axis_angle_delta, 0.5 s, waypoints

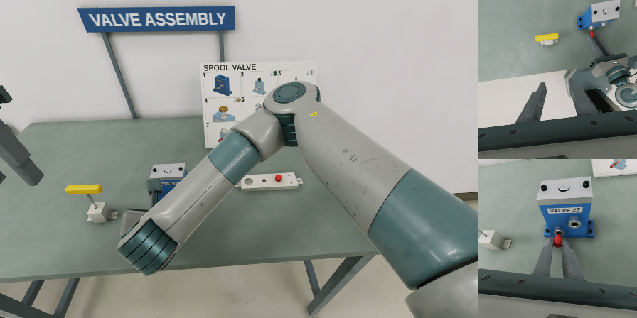R 496 159 45, 71 17 -68, -2 -97 -26, 19. L 406 323 296, 0 0 -100, -2 -100 0, 48. Camera 137 -6 557, 72 -8 -69, -10 -99 0

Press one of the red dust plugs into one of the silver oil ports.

right position: 1.4 -0.1 0.0; gripper: 1.2
left position: 0.0 0.0 0.0
